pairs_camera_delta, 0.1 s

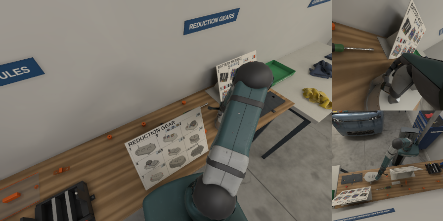R 353 23 997, 1 63 78, 41 -71 57, 0, tips 17 34 106, 19 55 108, 7 43 71. Base. Head -17 50. Camera 853, 0 -64 -76

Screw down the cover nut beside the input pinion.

position x=+0 y=+0 z=+1 grip=+5 thumb thumb_x=+0 thumb_y=-3 thumb_z=-1 index index_x=+1 index_y=+5 index_z=+0 middle middle_x=+0 middle_y=+0 middle_z=-1 | base forward=+0 left=+0 turn_left=+0.0
